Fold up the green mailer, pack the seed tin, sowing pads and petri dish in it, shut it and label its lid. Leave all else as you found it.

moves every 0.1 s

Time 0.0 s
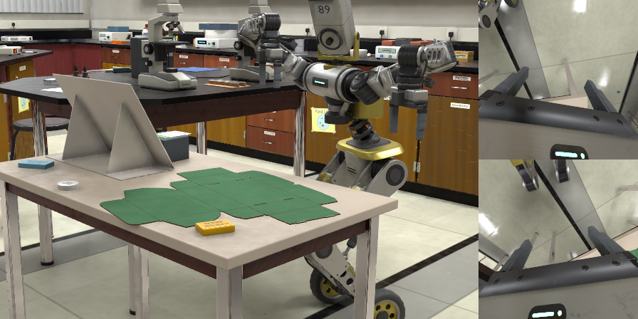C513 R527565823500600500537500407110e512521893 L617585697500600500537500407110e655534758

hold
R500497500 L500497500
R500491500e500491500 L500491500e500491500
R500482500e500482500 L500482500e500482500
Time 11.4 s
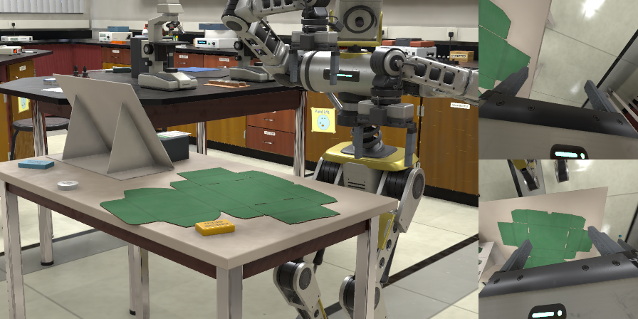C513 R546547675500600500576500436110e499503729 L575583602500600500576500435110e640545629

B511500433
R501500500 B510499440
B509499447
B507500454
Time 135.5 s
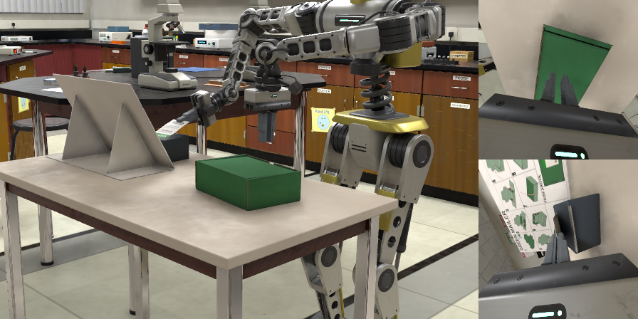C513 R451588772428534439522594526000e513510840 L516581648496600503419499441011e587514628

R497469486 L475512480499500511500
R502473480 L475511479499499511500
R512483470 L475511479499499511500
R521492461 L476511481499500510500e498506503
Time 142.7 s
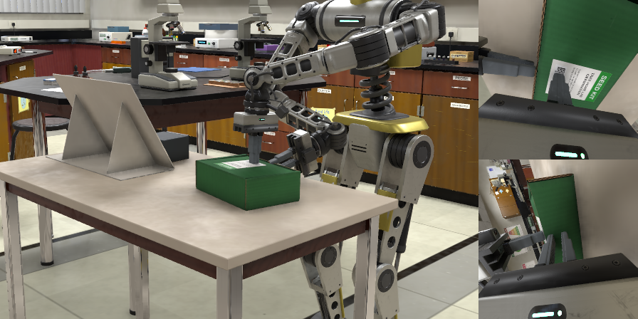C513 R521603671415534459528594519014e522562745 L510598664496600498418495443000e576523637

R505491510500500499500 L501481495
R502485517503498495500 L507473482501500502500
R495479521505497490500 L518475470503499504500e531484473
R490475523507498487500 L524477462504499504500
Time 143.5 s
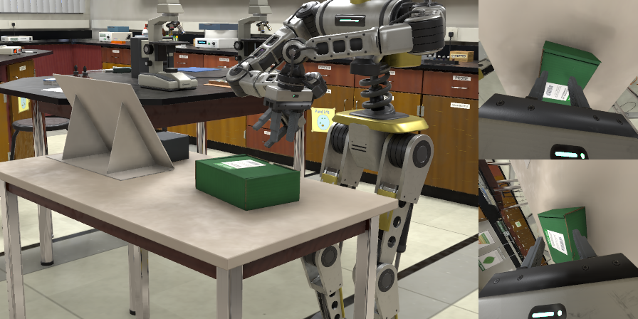C513 R515584689433564462553577536068e503554761 L528577638486599506419492442054e603514620

R486475520507498487500e479481521 L526479465504500504530
R491484513504499493500 L516487479
L506496493
hold
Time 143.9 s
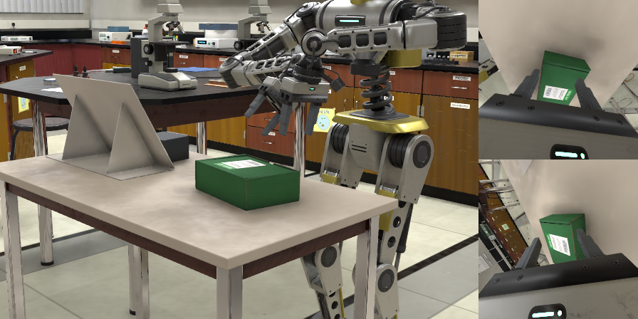C513 R511579694440571465559570541070e497548767 L534573631483598509419491442070e614512618

hold
hold
hold
R500501500500500499500
hold
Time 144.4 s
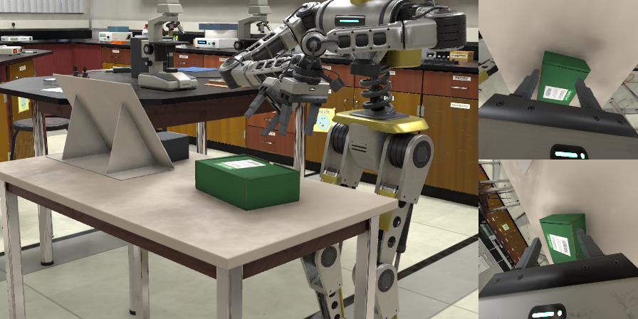C513 R511579694440571465559570541070e497548767 L534573631483598509419491442070e614512618

R500500500500500500500
hold
hold
hold
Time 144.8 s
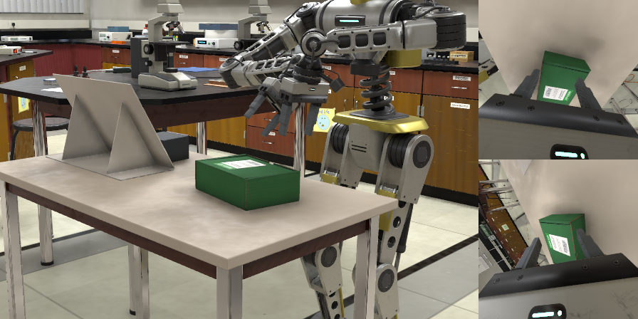C513 R511579694440572465559570541070e498549767 L534573631483598509419491442070e614512618

hold
hold
hold
hold
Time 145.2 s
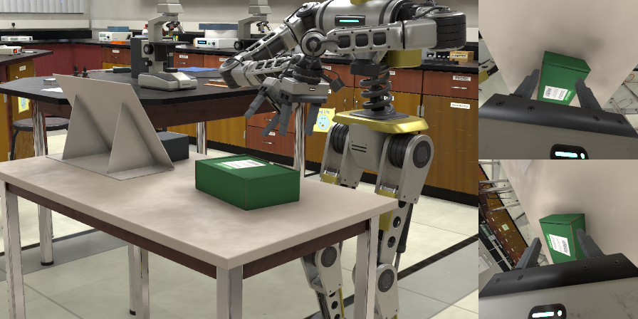C513 R511579694440572465559570541070e497549767 L533573631483598509419491442070e614512618

done
